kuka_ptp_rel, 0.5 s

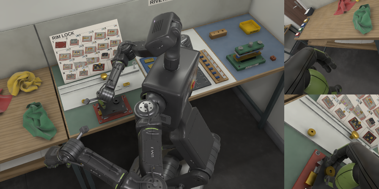R joints 69 3 -99 97 45 -112 141, 400 13 871, 0 0 -100, 70 -72 0, 16, tips 13 31 125, 25 60 125, 6 64 125, -10 43 56, -22 42 50. L joints 87 118 -74 123 95 -64 6, 300 485 1101, 0 -1 -100, -100 0 0, 36, tips 15 -21 125, 24 -72 126, 6 -72 126, -10 -40 66, -22 -39 60. Torso joints 469. Base. Camera -233 861 2169, 27 -59 -76, -92 -39 -2

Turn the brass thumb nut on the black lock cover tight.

R: PTP_REL {A1 7.25, A2 4.16, A3 -8.15, A4 8.99, A5 -2.34, A6 12.29, A7 -10.21}
R: GRIP(35.9)
R: SET_thumb({thumb_x -3.9, thumb_y -24.0, thumb_z 2.4})
R: SET_index({index_x 1.1, index_y 15.1, index_z 1.3})
R: SET_middle({middle_x 0.0, middle_y 13.9, middle_z 2.2})
R: SET_ring({ring_x 0.3, ring_y -3.5, ring_z 4.6})
R: SET_little({little_x 0.6, little_y -2.0, little_z 5.1})
L: PTP_REL {A1 0.03, A2 0.02, A3 0.09, A4 -0.01, A5 0.07, A6 -0.09, A7 -0.03}
L: GRIP(36.5)
